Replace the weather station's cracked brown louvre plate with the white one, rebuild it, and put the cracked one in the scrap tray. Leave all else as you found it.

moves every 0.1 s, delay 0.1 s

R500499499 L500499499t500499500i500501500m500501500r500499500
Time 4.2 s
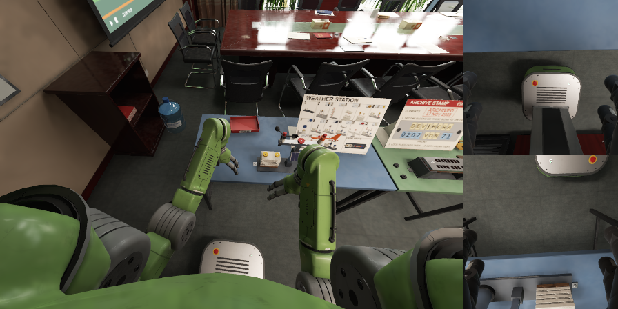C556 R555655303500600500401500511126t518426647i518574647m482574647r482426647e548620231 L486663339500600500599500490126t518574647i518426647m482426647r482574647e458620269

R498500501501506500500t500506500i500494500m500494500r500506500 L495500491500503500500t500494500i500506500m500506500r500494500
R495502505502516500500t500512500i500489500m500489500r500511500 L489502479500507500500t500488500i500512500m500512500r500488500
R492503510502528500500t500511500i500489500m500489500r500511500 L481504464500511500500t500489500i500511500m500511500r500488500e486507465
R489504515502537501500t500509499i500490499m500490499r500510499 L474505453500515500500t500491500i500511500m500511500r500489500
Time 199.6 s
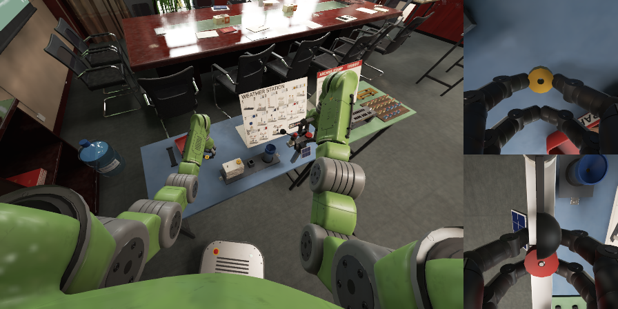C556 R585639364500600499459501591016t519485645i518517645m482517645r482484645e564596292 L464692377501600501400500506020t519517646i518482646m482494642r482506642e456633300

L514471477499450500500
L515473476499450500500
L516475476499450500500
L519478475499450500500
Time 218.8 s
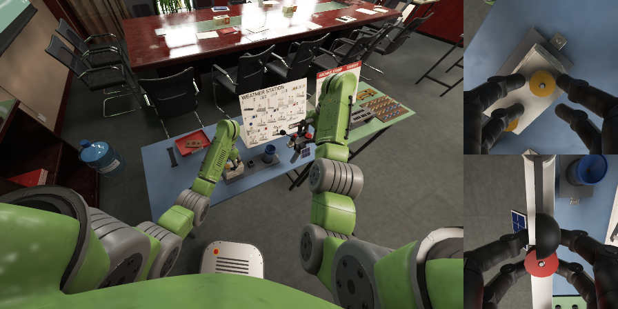C556 R585640364500600500459500591016t518485645i518517645m482517645r482484645e564598293 L495680354501600499406501535031t518523647i518476646m482474647r482524647e466636286

L490502500499438500500
L490500496500438500500
L491498492500438500500
L491498489500438500500i500500501
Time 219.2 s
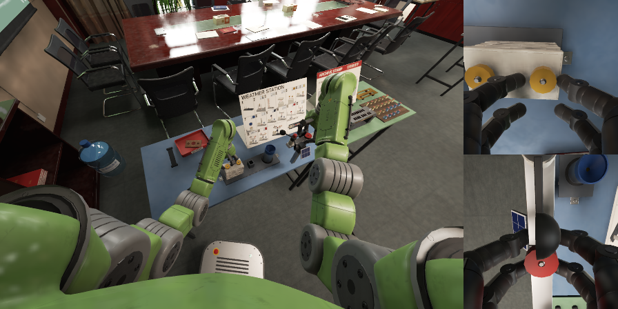C556 R584641364500600499459501591016t518485645i518517645m482517645r482484645e563597291 L491680354500600500414500448031t518523647i518476646m482476647r482524647e464638284

L493499489500438500500
L496500490500439500500
L499500490499439500500
L501499490499441500500t500495500i500504500m500504500r500495500
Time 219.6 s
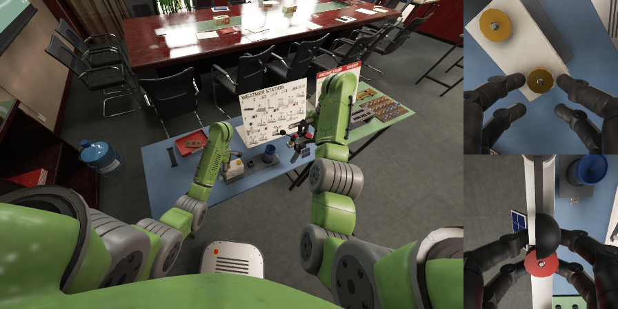C556 R585640364500600500459501591016t518485645i518517645m482517645r482484645e564598292 L489680351501600500487500401031t518523647i518476647m482476647r482524647e463642282

L502499491500450500500t500494500i500506500m500505500r500494500
L502499493500463500500t500494500i500506500m500505500r500494500
L501499495500480500500t500499500i500506500m500505500r500495500
Lt500495498i500507498m500506498r500494498
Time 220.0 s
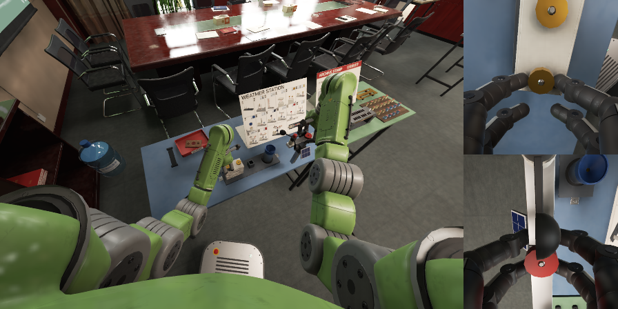C556 R585640364500600499459501591016t518485645i518517645m482517645r482484645e564597292 L489680348501600500556500417023t518519647i518480647m482481647r482519647e462644280

L499500499t500489495i500516493m500513494r500486494
Lt500483493i500524489m500519491r500480490
L499499499t500483493i500524489m500516493
Lt500482493i500524490r500489495
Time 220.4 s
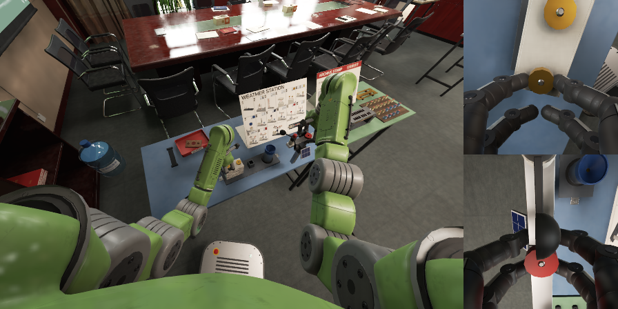C556 R585640364500600499459501591016t518485645i518517645m482517645r482484645e564598292 L490680347501600500560500420020t518518646i518482647m482493642r482506642e463644280

hold
Lm500510496
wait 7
L498499501500515500500
L496498504500531500500
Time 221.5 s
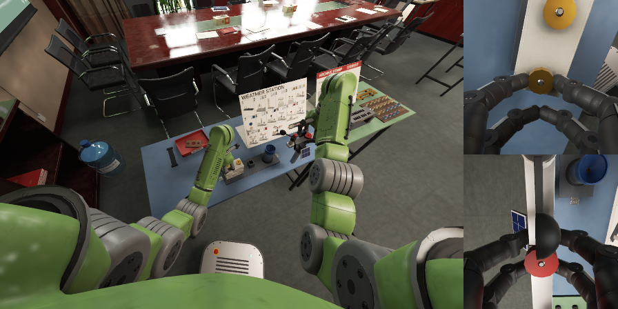C556 R585640364500600499459501591016t518485645i518517645m482517645r482484645e564598292 L490680347500600500560500420020t518517647i518482647m482494642r482505642e463644280

L496498506500546500500
L497499508500556500500
L499499509500560500500
L501498509500561500500
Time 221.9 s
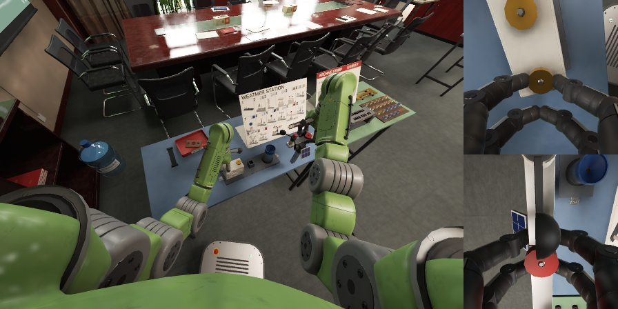C556 R585640364500600499459501591016t518485645i518517645m482517645r482484645e564598292 L489680350500600499504499400019t518517647i518482647m482494642r482505642e463642282

L504498508501561499500
L506499507501562499500
L507498505500562499500
L508498503500561500500
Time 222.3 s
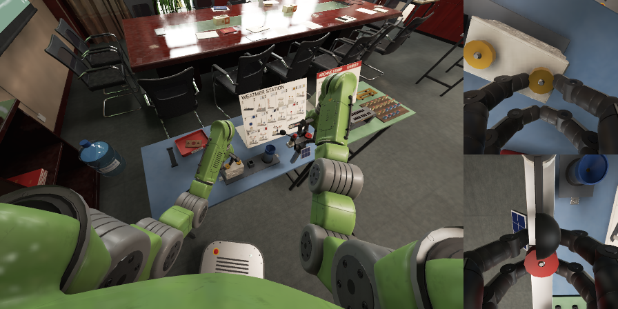C556 R585640364500600499459501591016t518485645i518517645m482517645r482484645e564598292 L490680354500600500425500434019t518518647i518482647m482494642r482505642e464639285

L509499501501561500500
L509498499501561499500
L509498496500562499500
L508499494500561500500
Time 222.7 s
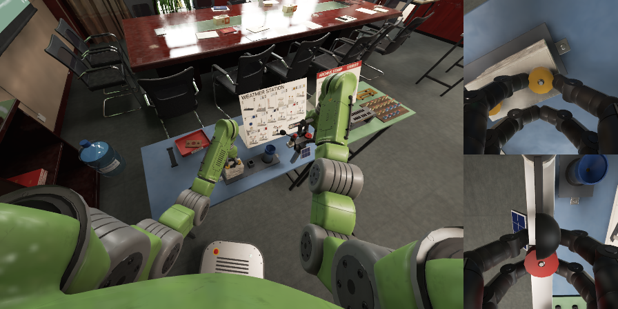C556 R585640364500600499459501591016t518485645i518517645m482517645r482484645e564598292 L494680355500600500401500517019t518517647i518482647m482494642r482505642e465637285

L507499493500561500500
L506498491500561500500
L504498490500562500500
L502498489500562499500
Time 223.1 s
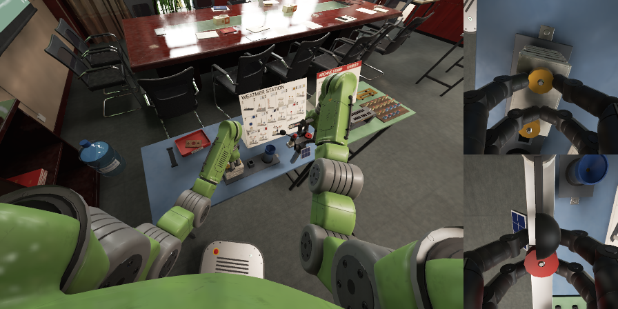C556 R585640364500600499459501591016t518485645i518517645m482517645r482484645e564597292 L497680353500600500451500587019t518517647i518482647m482494642r482505642e466635284

L499498488500561499500
L497498489500561500500
L495499490500561500500
L493498490500562500500
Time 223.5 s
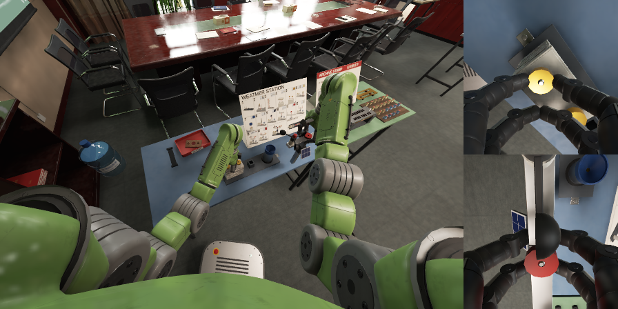C556 R585640364500600499459501591016t518485645i518517645m482517645r482484645e564597292 L498680349500600500526500596019t518517647i518482647m482494642r482505642e465633280

L491498492500562500500
L490499494500561500500
L489498497500561500500
L489498498500560500500t500487495i500519492m500508496r500492496
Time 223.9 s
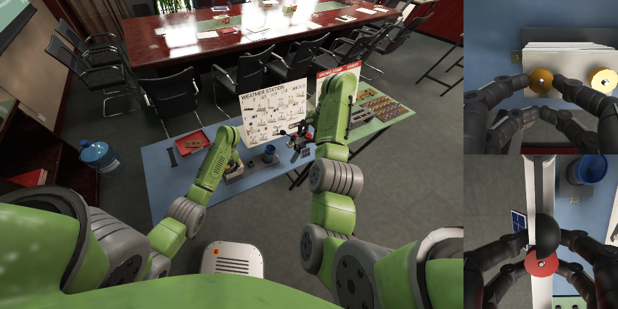C556 R585640364500600499459501591016t518485645i518517645m482517645r482484645e564597292 L495680346500600500592500540019t518517647i518482647m482494642r482505642e463631276

L491499500500552500500t500495499i500507498m500503499r500497499
L493499501500540500500t500501500i500499500m500499500r500501500
L495499500501523500500t500501500i500499500m500499500r500501500
L498499499501506500500t500502500i500498500m500498500r500502500
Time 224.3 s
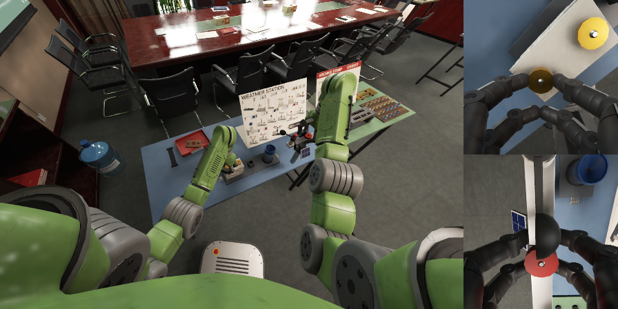C556 R585640364500600499459501591016t518485645i518517645m482517645r482484645e564598292 L491680346500600499590500457022t519519647i518481647m482493643r482506643e462628276

L501499498500486500500i500498500m500498500r500502500
L504499497500470500500t500505499i500495500m500492501r500508501
L507499498500454500500t500504499i500497499m500489502r500512502
L509500498500444500500m500489503r500512503
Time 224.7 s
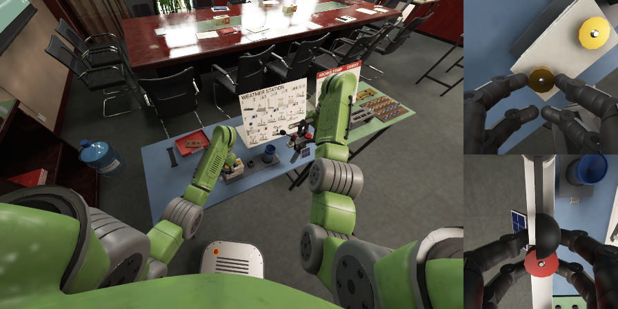C556 R585640364500600499459501591016t518485645i518517645m482517645r482484645e564598292 L492680346500600500595500470027t519522647i518478647m482490643r482509643e462628276

L509499500500440500500t500499500m500492503r500509503
L508499502500439500500t500499500m500495502
L507499505500438500500r500503501
L506500506500438500500
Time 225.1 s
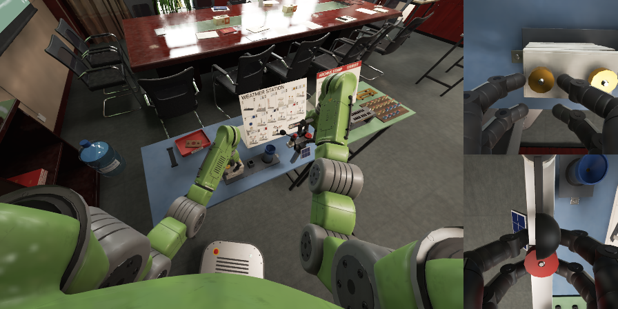C556 R585640364500600499459501591016t518485645i518517645m482517645r482484645e564598292 L496680346500600499586500551031t519523647i518477646m482478646r482522646e464631278

L504499507500438500500m500499500
L502499508500438500500
L500499509500438500500
L498500510500438501500r500506501
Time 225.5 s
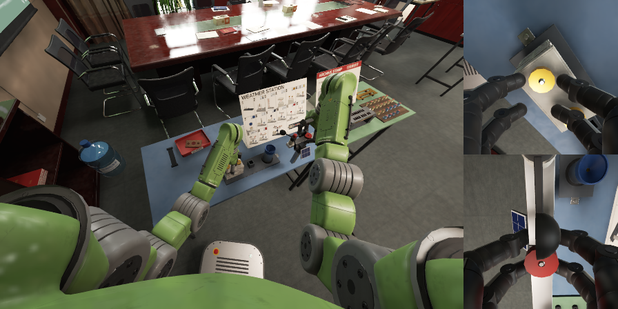C556 R585640364500600499459501591016t518485645i518517645m482517645r482484645e564598292 L498680349500600499525501597031t519523647i518477646m482477646r482520646e466634281

L496499509500438501500r500502500
L493499507500439500500r500501500
L491499505501439500500
L490499503501438500500
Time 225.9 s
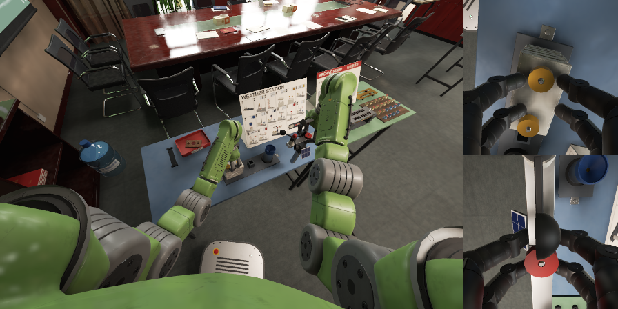C556 R584640364500600499459501591016t518485645i518517645m482517645r482484645e564598292 L497680354500600499431501573031t519523647i518476646m482477646r482524646e466635285

L490499502500438500500
L490499503500438500500
L490500499500438501500
L490499496500438501500
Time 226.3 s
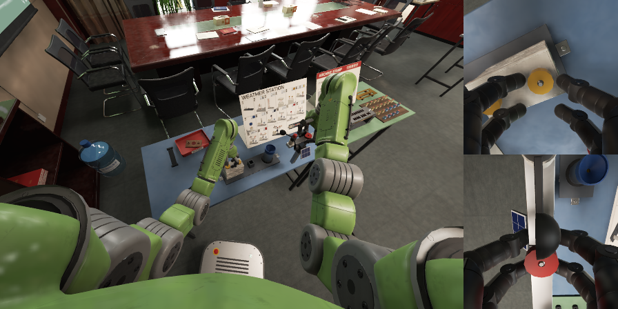C556 R585640364500600499459501591016t518485645i518517645m482517645r482484645e564598293 L493680355500600500400500492031t519523647i518476646m482477646r482524646e465638286

L491499493500438500500
L492499491500438500500
L494499489500439500500
L496499489500439500500
